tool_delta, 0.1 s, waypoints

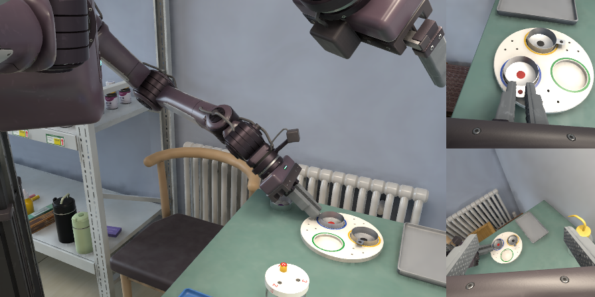R 183 71 439, 63 56 54, 56 17 -81, 110. L 195 443 729, 71 63 -31, -40 0 -92, 11. Camera 473, 0 38 92, 100 -1 0

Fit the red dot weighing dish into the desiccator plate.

R500500500500500500500 L500499500501500499519
